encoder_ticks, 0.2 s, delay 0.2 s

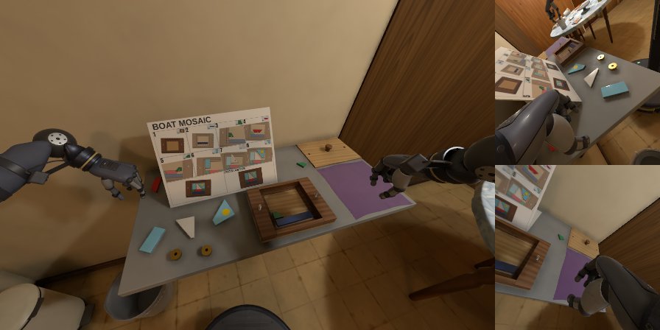R joints 108 94 -93 134 75 -73 42, 416 -358 174, 0 0 -100, 100 0 0, 15, tips 15 26 124, 15 68 125, 7 44 74, -10 40 66, -21 39 59. L joints 61 74 -58 91 117 -84 -67, 458 371 88, -8 1 -100, -12 99 2, 31, tips 15 -15 124, 15 -79 126, 6 -44 74, -10 -40 66, -21 -39 60. Torso joints 606. Base. Camera 133 0 523, 73 0 -68, -1 -100 0
3272,3115,991,3568,2901,1216,2523,15,15,26,124,15,68,125,7,44,74,-10,40,66,-21,39,59,2745,2885,1387,3084,3381,1092,1283,31,15,-15,124,15,-79,126,6,-44,74,-10,-40,66,-21,-39,60,606,0,0,2048

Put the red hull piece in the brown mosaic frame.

3272,3115,990,3567,2901,1217,2522,15,15,26,124,15,67,125,6,44,74,-10,40,66,-21,39,59,2780,2726,1391,2854,3308,1070,1187,31,15,-16,124,15,-78,126,6,-44,74,-10,-40,66,-21,-40,59,606,0,0,2048
